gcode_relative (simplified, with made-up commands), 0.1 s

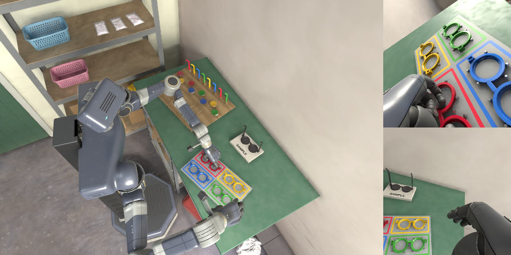R 421 -396 308, 1 39 -92, 100 6 3, 96, tips 15 -12 123, 21 106 124, 4 106 125, -13 107 122, -28 104 102. L 488 -71 5, -3 1 -100, -50 86 2, 19, tips 16 -23 107, 17 -71 108, 6 -43 69, -10 -41 61, -21 -40 55. Base. Camera 228 -619 1274, 15 53 -83, 97 -26 0

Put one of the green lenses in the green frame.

T2 G91 G1 X0.0 Y0.0 Z7.0 A0.0 B0.0 C0.0 S18.8
